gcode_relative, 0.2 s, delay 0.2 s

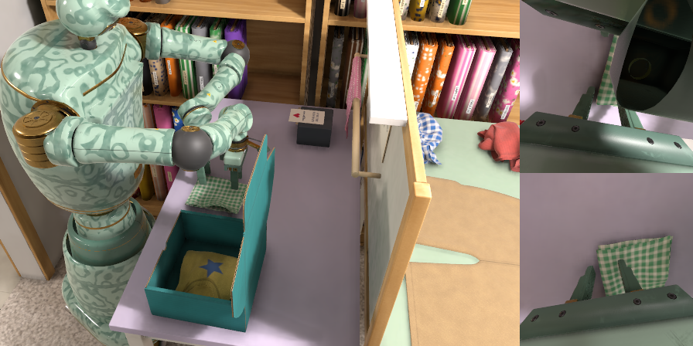R 441 42 27, 0 -7 -100, 0 -100 7, 42. L 343 45 28, 7 -7 -100, 1 -100 7, 42. Base. Camera 675 -936 944, -12 74 -66, 99 17 0

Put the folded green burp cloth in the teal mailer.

T1 G91 G1 X-0.2 Y0.3 Z-0.3
T2 G91 G1 X0.5 Y0.2 Z-0.1
